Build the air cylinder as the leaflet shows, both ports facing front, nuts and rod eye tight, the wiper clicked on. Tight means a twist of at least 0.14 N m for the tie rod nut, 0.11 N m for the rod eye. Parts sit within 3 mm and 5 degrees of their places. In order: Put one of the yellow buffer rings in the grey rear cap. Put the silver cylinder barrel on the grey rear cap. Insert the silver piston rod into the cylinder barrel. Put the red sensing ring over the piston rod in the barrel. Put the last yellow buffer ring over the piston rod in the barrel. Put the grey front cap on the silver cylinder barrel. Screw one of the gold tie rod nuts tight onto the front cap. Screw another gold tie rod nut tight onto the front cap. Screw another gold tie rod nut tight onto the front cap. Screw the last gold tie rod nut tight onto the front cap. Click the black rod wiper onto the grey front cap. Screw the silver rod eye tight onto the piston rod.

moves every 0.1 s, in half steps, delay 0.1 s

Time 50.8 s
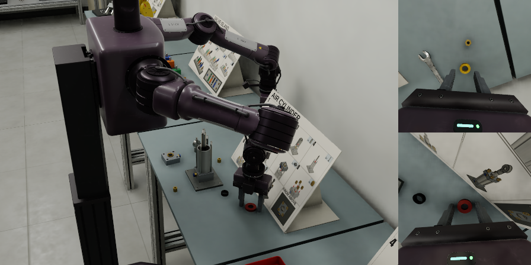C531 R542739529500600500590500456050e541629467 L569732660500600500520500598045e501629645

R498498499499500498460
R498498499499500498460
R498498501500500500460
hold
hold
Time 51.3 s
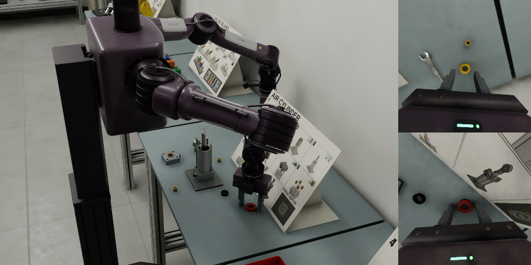C531 R542739529500600500590500456050e541629467 L569732660500600500520500598045e501629645

R498498499500500500461
hold
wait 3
R500500500
hold
hold
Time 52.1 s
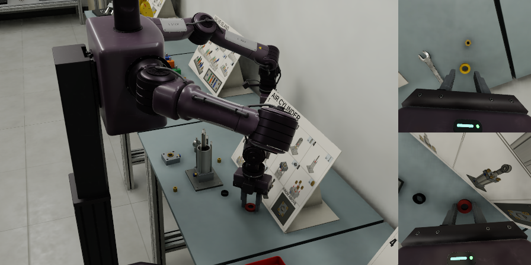C531 R542739529500600500590500456035e541629467 L569732660500600500520500598045e501629645

R496474501500494500500
R489448505500486500500
R466432518500478500500
R441424534500474500500
R432420545500470500500e522464541
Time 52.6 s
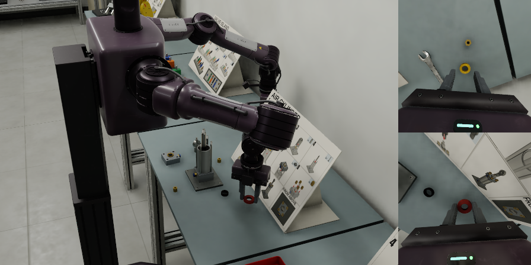C531 R539729531500600501594500465035e540625465 L569732660500600500520500598045e501629645

R432420551498470501500
R439418555498470501500e525442572
R445416560500470500500e519426580
R449414561500470500500e508416583
R453414561500470500500e494408579
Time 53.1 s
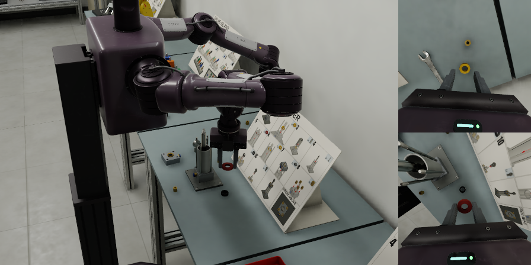C531 R523709543501600500600499490035e546610482 L569732660500600500520500598045e501629645

R453414566501470502500e484412573
R451422566501470502500e479434573
R451442566500472500500
R455464559500476500500
R467494539501482502500
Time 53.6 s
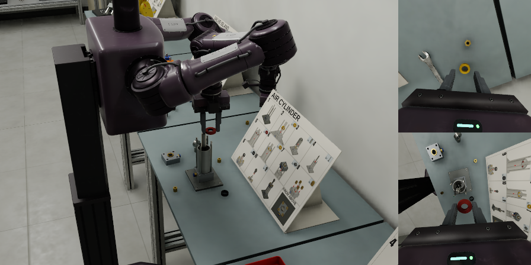C531 R509685563501600500598499522035e542590503 L569732660500600500520500598045e501629645

R484516517501488502500
R495514504502494499500
R499504498502498499500
hold
hold
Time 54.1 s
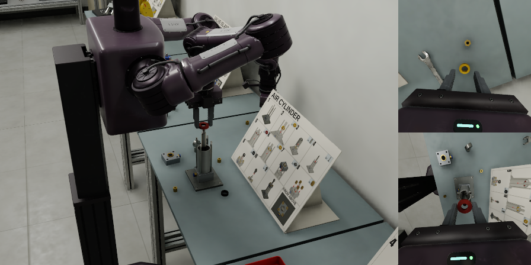C531 R505686569500600501595500532035e541590511 L569732660500600500520500598045e501629645

R499516496
R499532496
R499532496
R499524496
R497514497
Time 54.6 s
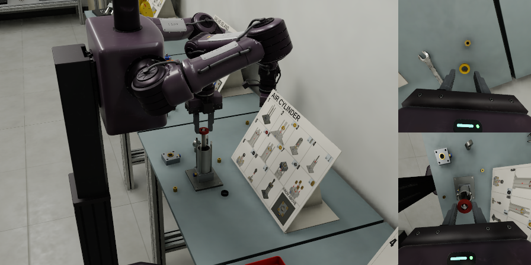C531 R505692569500600500595500531035e542593513 L569732660500600500520500598045e501629645

hold
hold
R499498498
R499500498 L495500497
R499516498e500504506 L493512498
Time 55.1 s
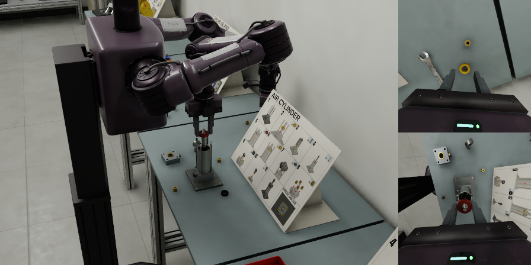C531 R505694569500600501595500531035e543594513 L569732660500600500520500598045e501629645

R498532499 L491526498
R498542499 L491528498
R498546499 L495522497500500500460
R499538498 L497512497500500500460
R499526498500500500515 L495500497502500499460
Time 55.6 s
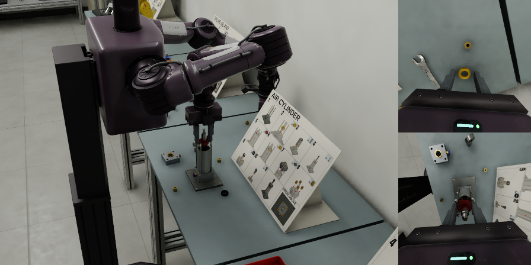C531 R505703569500600500595500531035e544599517 L568738660500600500520500598045e502634642

R497512497500500500509
L493496498500500500461
R498498499
hold
hold
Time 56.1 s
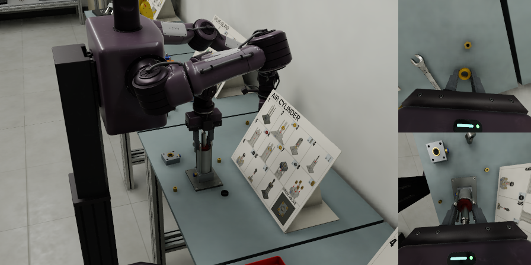C531 R505706569500600500595500531043e544602518 L568739660500600500520500598029e502634642

hold
hold
R499474498 L494474495500506500500
R499446496 L488452489500512500500
R500418494500502500500e492450465 L470442467500516500500e472456554
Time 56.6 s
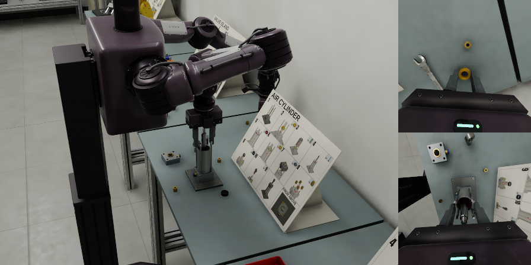C531 R505702569500600500595500532044e544600517 L568735660500600500523500597029e502633643

R506406486500506500500e488444451 L450444442500522500500e458458564
R533440461500510500500e497468424 L443442425500526500500e459456553
R561486432500510500500e504498399 L440446415500526500500e469460536
R578516417500510500500e503516389 L441450413501524502500e476466524
R581528414500508500500e496524395 L445450412501524502500e482464511
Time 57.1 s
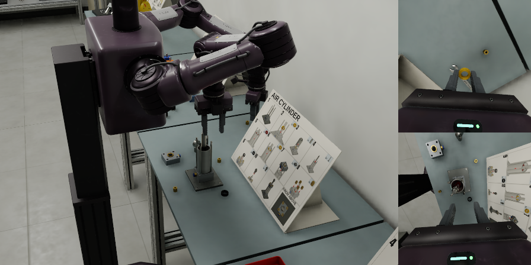C531 R515689559500600501597500525044e543591499 L555720642501600500544499590029e490619659

R578532417498508501500e490526401 L443452412499526502500e493462506
R575530420498510501500e484526409 L440452415499526502500e494466502
R568528426499508498500e481526420 L438450416499526502500e499474496
R559524437499506498500e482522437 L442450415500526500500e504476491
R543518454499506498500 L444452414500524500500e510472485
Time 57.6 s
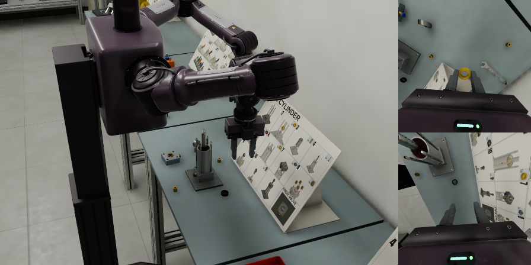C531 R536697537500600500599500517044e540598471 L540706618501600500565499576029e486610662

R529510471 L444452414499524502500e516462475
R514504485 L442452415499526502500e518448463
R503500495 L440454415501526502500e518448461
L436456417500526500500e520462461
L436458415498526501500e521472458
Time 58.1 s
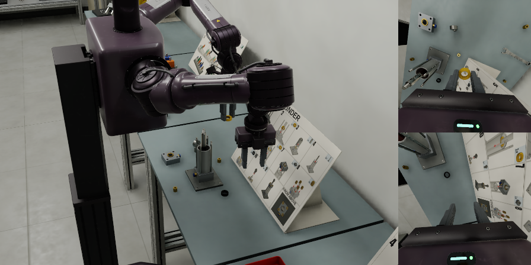C531 R542700531500600500599500515044e537600464 L524694594501600501581499558029e490598655

L436462417499524502500e524474453
L435466419500524500500e520458440
L439470426500522500500e516458441
L446478437499520502500e515476450
L464498461499516502500
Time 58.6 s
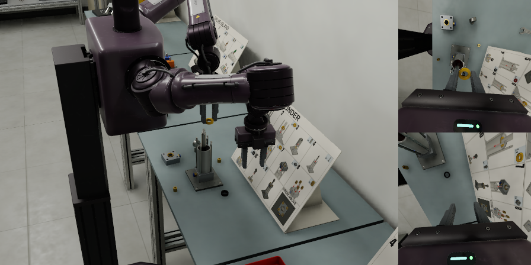C531 R542699531500600500599500515044e537600464 L509685574501600501592499540029e495587641

L485516484500512500500
L494516495
hold
hold
hold
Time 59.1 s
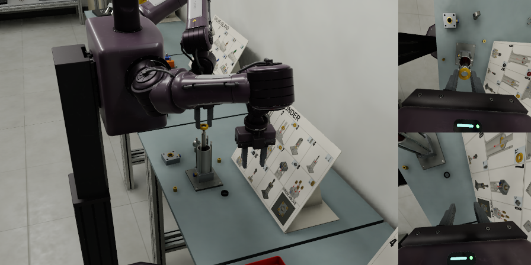C531 R542700532500600500599500515044e537600464 L505686568500600501595500532029e498587635

hold
hold
R499498502 L499500504
R497498505 L502500506
hold
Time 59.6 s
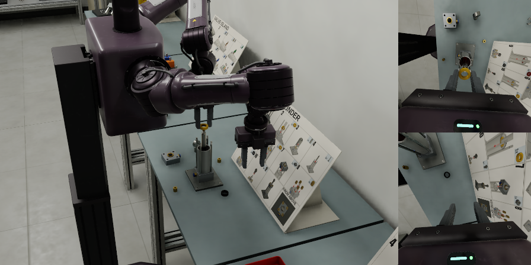C531 R542699532500600500599500515044e537600464 L505686568500600501595500532029e498587635

hold
hold
L496516501
L495532504
L497532503
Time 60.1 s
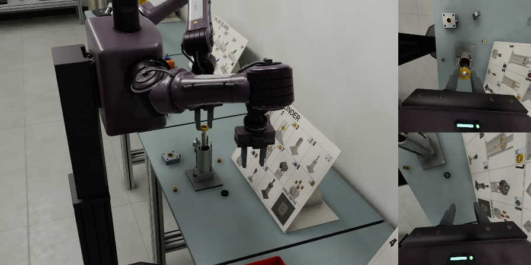C531 R541699532500600500599500515044e537600465 L505689569500600501595500532029e499588635

L496524501
L496514501
hold
hold
hold
L498514501
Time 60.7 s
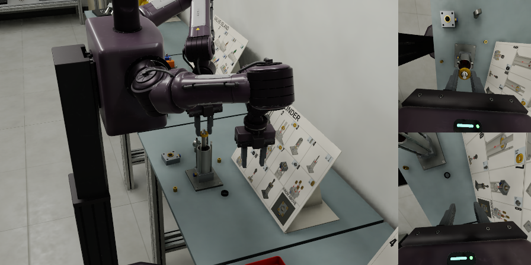C531 R542699532500600500599500515044e537600465 L505694569500600501595500532029e501592635

L498532501
L498544501
L498548501
L498538501e510520493
L498526501498500499515e505510496
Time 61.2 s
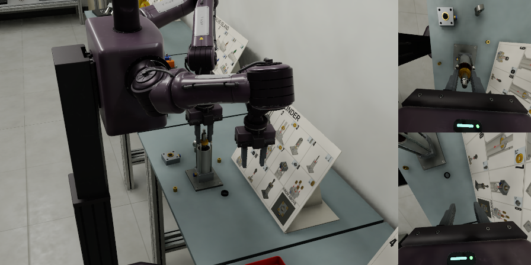C531 R542699532500600500599500515044e537600465 L505703569500600501595500532029e504597633

L496512501498500499509e501506504
L496502501500500500500
hold
hold
hold
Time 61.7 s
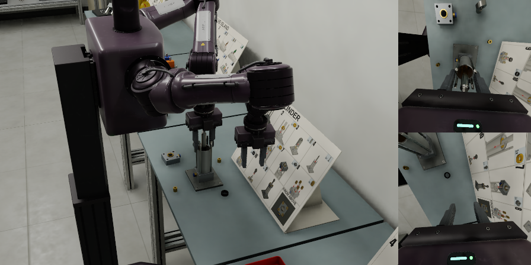C531 R541699532500600500599500515044e537600465 L505706569500600500595500532044e505599632

hold
hold
L497474503
L497444503500504500500
L495416504500522500500
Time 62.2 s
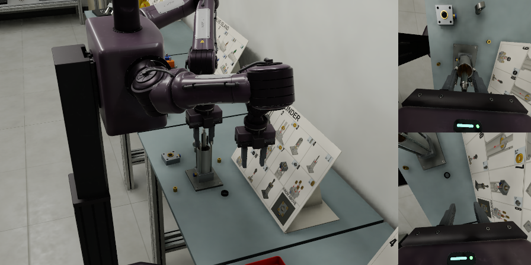C531 R542699532500600500599500515044e537600465 L505702569500600500595500531038e504598632

L489404512500544500531
L474440541500560500500e451452547
L461490574500568500500e448478565
L464534585500570500500e461508566
L470566577500568500500e478528554
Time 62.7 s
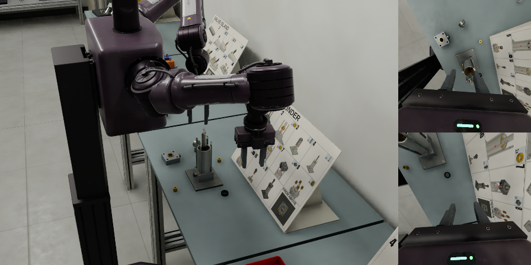C531 R541699532500600500599500515044e537600465 L499689580501600500598499482049e492586644

L461584559500566500500
L444588543502566499500
L434588532502564499500e515578523
L433588526500560500500e503614541
L436580525500554500500e483626551
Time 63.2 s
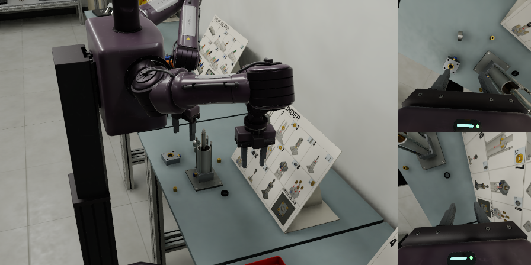C531 R542699532500600500599500515044e537600465 L486713593500600500569500428069e492600654

L444568523501546498500e472616546
L457550517501534498500e464588535
L474532510500522500500e467552524
L487516504500512500500e481522514
Le493506504
